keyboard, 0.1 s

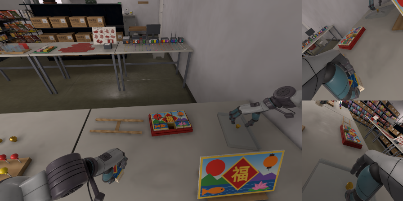R 548 595 513, 0 100 0, -91 0 41, 52, tips 21 22 153, 30 94 155, 6 94 155. L -148 584 228, 0 100 1, -46 0 -89, 39, tips 22 -27 153, 30 -87 154, 6 -87 154. Base. Camera 679, 0 63 77, 100 0 0

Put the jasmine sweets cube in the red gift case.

R> x1 L> d17 r3 w17 e3 j1 x15
